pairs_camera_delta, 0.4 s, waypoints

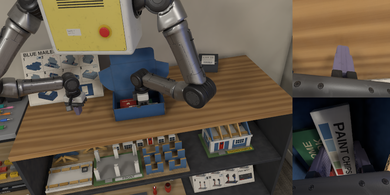R -12 48 1312, 9 81 58, 11 57 -82, 45. L -338 68 1290, 9 81 58, -98 -3 19, 0. Base. Camera 824, -9 -81 -58

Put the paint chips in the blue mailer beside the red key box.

R: position x=+0 y=+0 z=+0 rotation rx=-0.3 ry=+0.2 rz=-0.3 grip=+15 | L: position x=+0 y=+0 z=+0 grip=+1 | base forward=+0 left=+0 turn_left=+0.0
